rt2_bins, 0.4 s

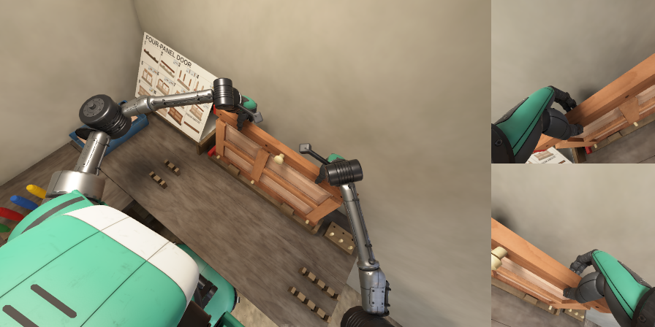R 577 -190 361, -1 1 -100, 100 -3 -1, 27, tips 14 26 127, 24 67 124, 6 67 125, -10 43 56, -22 42 51. L 581 125 364, -1 0 -100, -100 2 1, 26, tips 14 -25 127, 23 -66 125, 6 -67 124, -10 -40 59, -21 -40 53. Base. Camera 139 -117 964, 45 21 -87, 59 -80 12

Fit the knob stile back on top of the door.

0 128 128 125 128 128 128 225 128 128 128 128 128 128 128 128 128 128 128 128 128 128 128 128 127 124 128 128 128 226 128 128 128 128 128 128 128 128 128 128 128 128 128 128 128 128 128 128
